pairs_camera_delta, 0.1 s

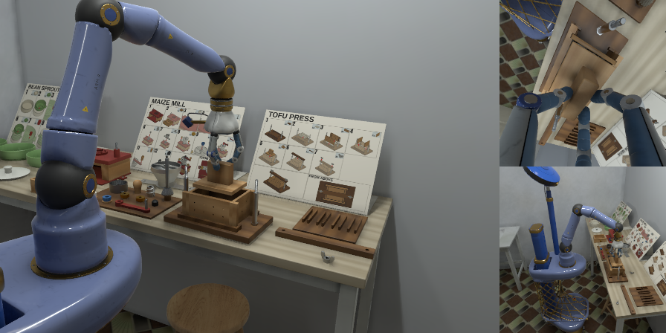R -78 -10 1168, -2 94 33, 44 -29 85, 25, tips 0 -24 146, 15 11 144, -15 11 143. Base. Camera 1363, 4 -96 -29

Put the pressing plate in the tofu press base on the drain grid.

position x=-1 y=+3 z=+1 rotation rx=-0.5 ry=+0.0 rz=+0.0 grip=-14 thumb thumb_x=+0 thumb_y=+8 thumb_z=-3 index index_x=-3 index_y=-4 index_z=-2 middle middle_x=+3 middle_y=-5 middle_z=-2
